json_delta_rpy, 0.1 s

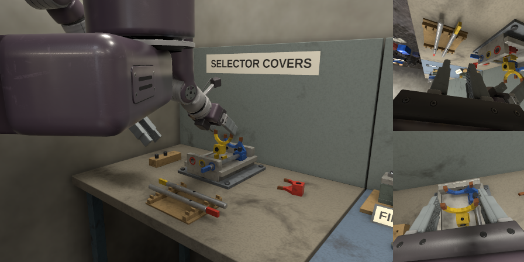R 599 -281 144, 66 -47 -59, -57 -82 1, 70. L 466 -86 141, -26 -67 -69, 92 -40 4, 31. Camera -311 -296 345, 97 10 -22, 11 -99 -1

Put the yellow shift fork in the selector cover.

{"right": {"position": {"x": -0.2, "y": -0.6, "z": -1.4}, "rotation": {"roll": -1.3, "pitch": -1.3, "yaw": 0.2}, "grip": 0.65}}
